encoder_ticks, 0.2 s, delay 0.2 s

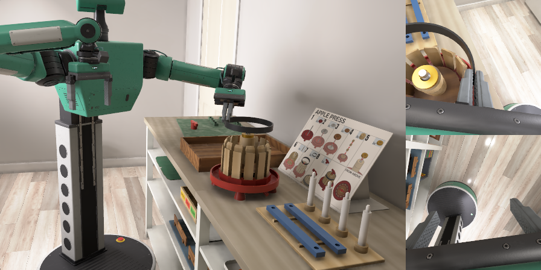R joints 119 67 -100 120 -72 98 -127, 463 -328 321, 0 0 -100, 0 -100 0, 110. L joints 76 44 -70 102 -92 56 -9, 657 94 250, 33 -64 -70, -89 -45 -1, 4. Torso joints 689. Base. Camera 1413 -971 530, -61 75 -26, 77 64 5
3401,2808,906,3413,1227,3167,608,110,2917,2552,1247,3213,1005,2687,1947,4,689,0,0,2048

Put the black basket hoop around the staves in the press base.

3401,2809,906,3414,1227,3167,609,110,2881,2548,1226,3214,956,2654,1942,0,689,0,0,2048
